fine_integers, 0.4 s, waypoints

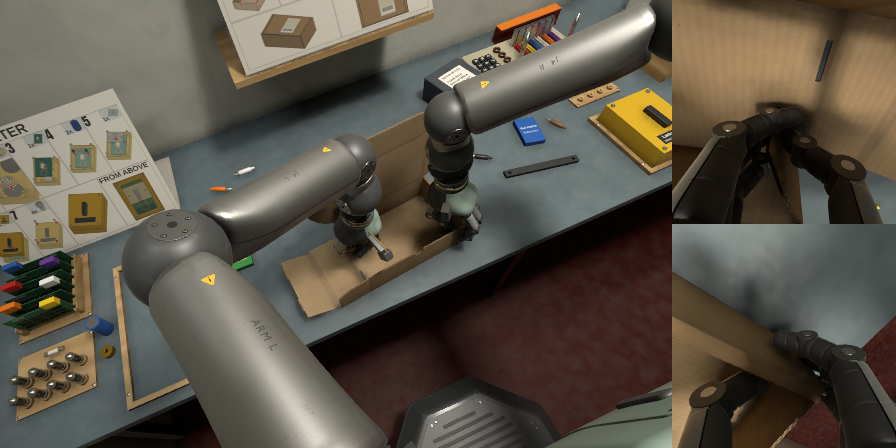R 495 -74 39, -12 -14 -98, -67 -72 18, 13, tips 0 -9 140, 23 0 142, 0 22 146, -23 19 146. L 552 129 23, 13 3 -99, -19 98 0, 0, tips 0 4 143, 23 6 141, 0 -11 148, -23 -2 144. Base. Camera 179 243 763, 51 -11 -85, -38 -92 -11
49535,-7438,3916,27599,-10905,-970,1311,0,-907,14014,2303,41,14157,0,2174,14631,-2303,1871,14609,55168,12936,2341,-2869,29917,209,0,0,397,14286,2303,626,14081,0,-1145,14819,-2303,-157,14432,0,0,0

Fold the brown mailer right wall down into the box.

49600,-7273,3660,27590,-10871,-984,1467,0,-1007,14014,2303,141,14157,0,2200,14656,-2303,1892,14651,55220,12856,1605,-2874,29951,266,16,0,-1663,13027,2303,639,14083,0,1010,13927,-2303,696,14024,-1,-2,1
